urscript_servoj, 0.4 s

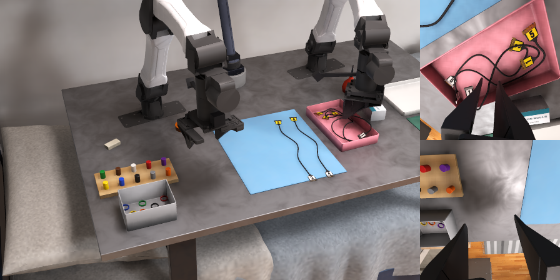R joints 1 21 79 76 90 -1, 400 -296 120, 7 0 -100, -2 100 0, 75. L joints 17 21 95 61 91 61, 386 161 49, 5 -1 -100, -69 72 -4, 24. Camera 1390 -771 919, -72 36 -59, 45 89 -1
servoj([0.0124, 0.3637, 1.3767, 1.3274, 1.5712, -0.0125]) # right
rq_move(0) # right
servoj([0.2998, 0.3649, 1.6620, 1.0618, 1.5808, 1.0643]) # left
rq_move(174) # left

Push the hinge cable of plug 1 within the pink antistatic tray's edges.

servoj([0.2911, 0.3844, 1.6619, 1.0521, 1.5808, 1.0568]) # left
rq_move(248) # left
